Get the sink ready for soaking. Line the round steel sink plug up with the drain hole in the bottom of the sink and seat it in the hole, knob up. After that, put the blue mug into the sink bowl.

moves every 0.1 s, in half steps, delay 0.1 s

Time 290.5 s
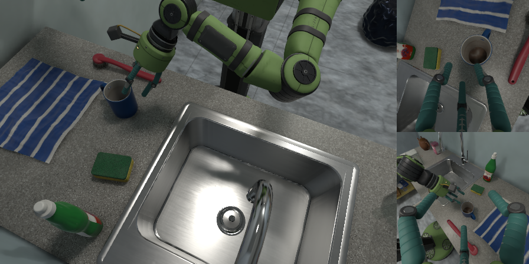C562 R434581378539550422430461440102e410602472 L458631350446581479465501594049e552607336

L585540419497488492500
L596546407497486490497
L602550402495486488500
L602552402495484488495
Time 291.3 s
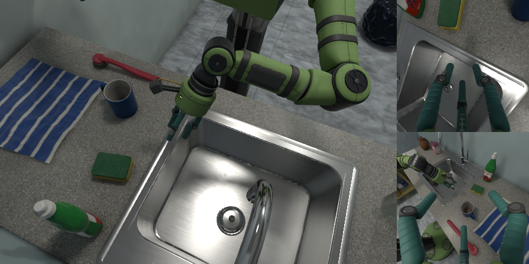C562 R434581378539550422430461440102e410602472 L488646321459586468451509587043e582609333

L598572408495484488500
L595576411495486488500
L591584415495486488500
L587592419495486488500
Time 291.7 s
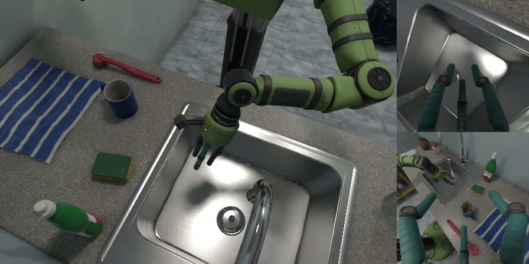C562 R434581378539550422430461440102e410602473 L504658306468587463445514582038e593610336

L580602424495484488500
L574610430495484490497
L570616433495486490500
L565618437497488492500
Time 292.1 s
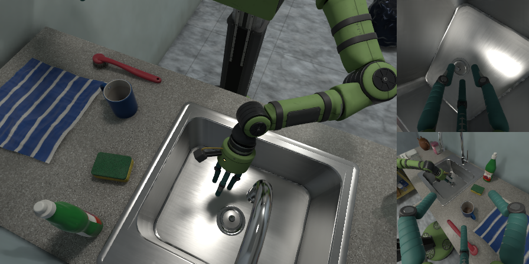C562 R434581378539550422430461440102e410602473 L517674294477588459439520577035e596615339

L549614442496492494500
L530604448
L511584459
L498562470
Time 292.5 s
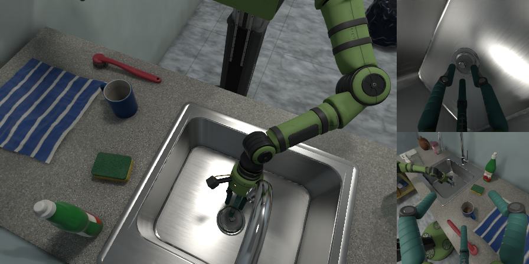C562 R434581378539550422430461440102e410602473 L525693284482588457437523574035e593621340

L493542481
L493528487
L495516492
hold
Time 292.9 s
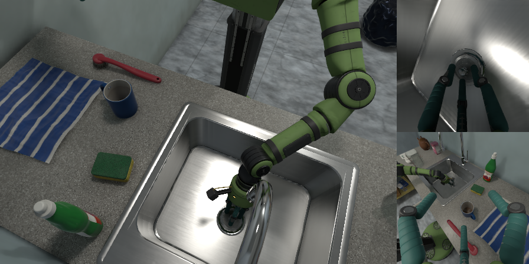C562 R434581378539550422430461440102e410602473 L525700281482588457437524574035e589623341

hold
L500500500
hold
hold
L500500500500500500477
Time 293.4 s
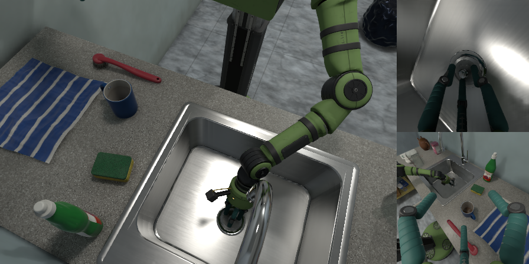C562 R434581378539550422430461440102e410602473 L524700280482588456437524574035e588623341

hold
hold
hold
hold
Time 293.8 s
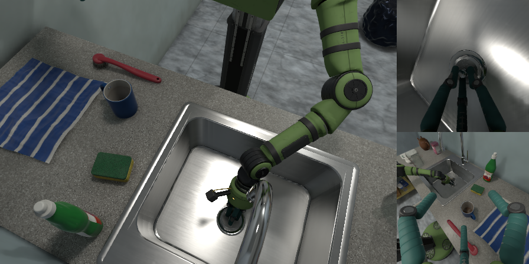C562 R434581378539550422430461440102e410602473 L524700280482588456437524574020e588623341

L500500500500500500491
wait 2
L500488500
L500476500
L500464498
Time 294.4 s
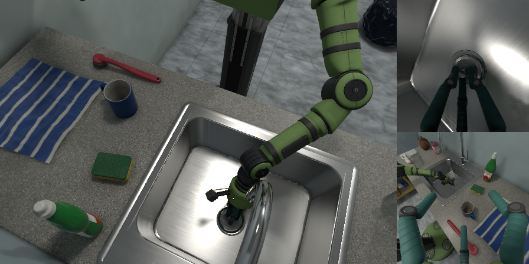C562 R434581378539550422430461440102e410602473 L524699280482588456437524574020e589623341

L500464498
L500486498
L500510498
L500528498
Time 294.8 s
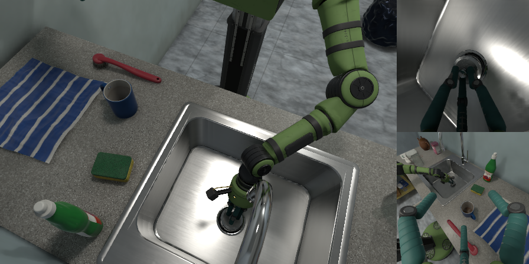C562 R434581378539550422430461440102e410602473 L524696280482588456437524574020e590621340

L500534500e488508501
L500532502
L500526502
L500518500
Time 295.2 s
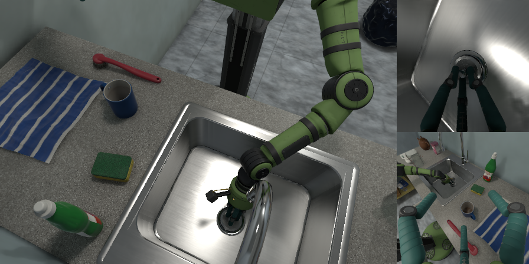C562 R434581378539550422430461440102e410602472 L524701280482588456437524574020e588623340

hold
hold
hold
L500506500
L500502500
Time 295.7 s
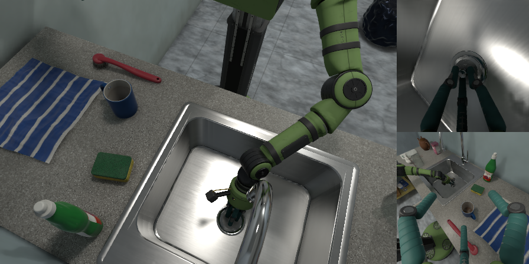C562 R434581379539550422430461440102e410602472 L524701280482588456437524574020e588623340

L500498500
hold
hold
hold
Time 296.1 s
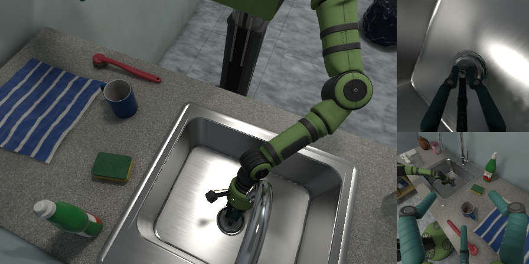C562 R434581378539550422430461440102e410602472 L524701280482588457437524574020e588623340

hold
hold
L500498500500500500510
L500500500500500500508
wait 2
